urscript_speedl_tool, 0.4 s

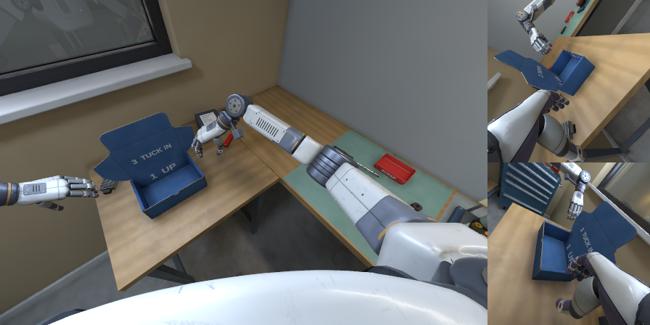R -131 502 437, -10 100 -2, -98 -10 -17, 51, tips 15 14 124, 21 79 126, 4 80 125, -13 80 122, -28 82 109. L -560 537 256, -5 97 22, -89 6 -45, 92, tips 15 6 124, 21 -100 125, 4 -100 125, -13 -101 122, -28 -100 105. Base. Head -7 52. Camera 1502, 0 79 61, 100 0 0

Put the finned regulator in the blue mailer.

speedl(in_tool([0.000, 0.000, 0.000, 0.00, 0.00, 0.00]), a=5) # right
rq_move(121) # right
set_thumb([0.000, 0.000, 0.000]) # right
set_index([0.000, 0.000, 0.000]) # right
set_middle([0.000, 0.000, 0.000]) # right
set_ring([0.000, 0.000, 0.000]) # right
set_little([0.000, 0.000, 0.000]) # right
speedl(in_tool([-0.177, -0.073, 0.089, 0.03, -0.26, 0.37]), a=5) # left
rq_move(13) # left
set_thumb([0.000, 0.000, 0.000]) # left
set_index([0.000, 0.000, 0.000]) # left
set_middle([0.000, 0.000, 0.000]) # left
set_ring([0.000, 0.000, 0.000]) # left
set_little([0.000, 0.000, 0.000]) # left
set_base([0.000, 0.000, 0.000])
set_head([0.00, 0.00])
